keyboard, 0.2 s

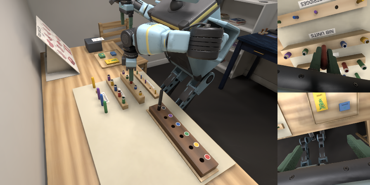R -71 289 1035, 0 100 0, -47 0 88, 110. L -29 443 669, -1 100 0, 3 1 -100, 13. Base. Camera 534, 1 63 78, 100 -2 0

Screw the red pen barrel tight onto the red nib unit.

L> f2 e26 x13
